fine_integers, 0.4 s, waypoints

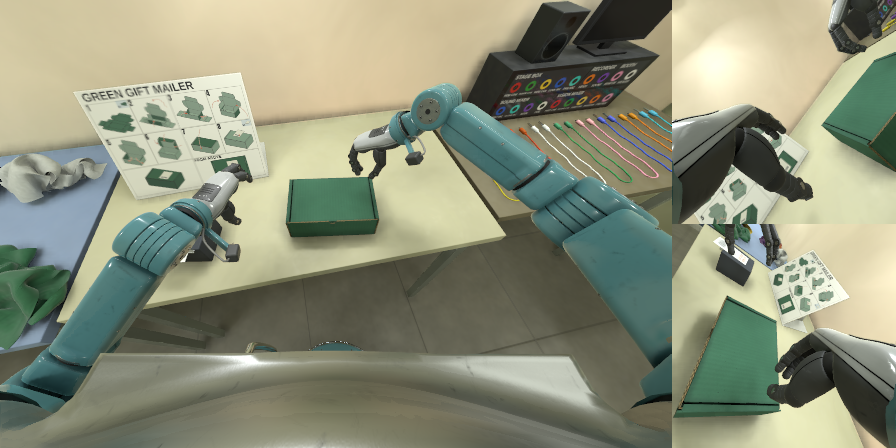R 559 -74 152, 3 1 -100, 44 90 2, 20, tips 16 28 124, 21 63 125, 4 63 125. L 455 216 167, 47 2 -88, -87 17 -46, 84, tips 15 3 124, 21 -96 125, 4 -96 125. Base. Head 0 57. Camera 132 0 566, 54 0 -84, 0 -100 0
55892,-7413,15174,7084,30386,292,2005,1562,2783,12417,2104,6284,12524,401,6292,12522,45537,21591,16680,-17577,20863,-4198,8427,1512,290,12433,2130,-9625,12525,428,-9649,12496,0,0,0,10,9994

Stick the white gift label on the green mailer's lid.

55915,-7465,15174,6948,30424,297,863,1522,3364,12306,2103,5923,12410,403,6117,12457,45526,21582,16680,-17577,20865,-4199,8420,1496,306,12401,2123,-9593,12495,428,-9670,12496,0,2,1,7,9994
